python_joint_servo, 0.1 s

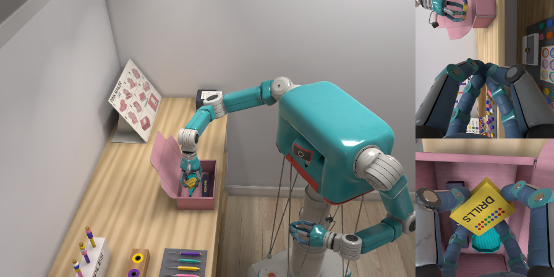R joints 55 45 -45 92 72 -90 119, 510 -216 966, 9 17 -98, 34 -93 -13, 39, tips 0 -29 123, 32 0 123, 0 23 123, -33 0 123. L joints -32 8 5 136 84 -69 -20, 263 175 963, 52 -83 -19, -71 -29 -64, 0, tips 0 5 123, 9 0 124, 0 -6 123, -9 0 123. Torso joints 514. Base. Camera 881 925 2196, -29 -71 -64, -91 41 -5
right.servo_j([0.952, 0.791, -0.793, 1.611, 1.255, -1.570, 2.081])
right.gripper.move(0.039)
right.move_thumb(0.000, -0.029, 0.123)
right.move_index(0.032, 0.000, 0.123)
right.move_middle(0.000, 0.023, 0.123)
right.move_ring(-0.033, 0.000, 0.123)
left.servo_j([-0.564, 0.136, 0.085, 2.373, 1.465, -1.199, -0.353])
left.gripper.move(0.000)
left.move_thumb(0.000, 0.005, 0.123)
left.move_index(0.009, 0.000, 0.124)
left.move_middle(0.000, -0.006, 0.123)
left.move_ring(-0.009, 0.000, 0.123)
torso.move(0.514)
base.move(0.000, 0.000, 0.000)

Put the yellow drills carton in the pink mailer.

right.servo_j([0.946, 0.789, -0.795, 1.609, 1.249, -1.562, 2.079])
right.gripper.move(0.024)
right.move_thumb(0.000, -0.020, 0.119)
right.move_index(0.018, 0.000, 0.119)
right.move_middle(0.000, 0.012, 0.119)
right.move_ring(-0.019, 0.000, 0.119)
left.move_thumb(0.000, 0.001, 0.121)
left.move_index(0.002, 0.000, 0.121)
left.move_middle(0.000, 0.000, 0.120)
left.move_ring(-0.004, 0.000, 0.120)
